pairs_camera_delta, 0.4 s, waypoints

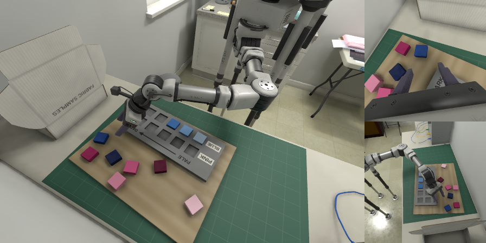R -241 15 634, -67 55 51, -15 -76 63, 64. Base. Camera 587, 6 -64 -76

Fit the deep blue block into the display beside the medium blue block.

position x=-73 y=+19 z=-7 rotation rx=-1.3 ry=+10.7 rz=+13.2 | base forward=+0 left=+0 turn_left=+0.0
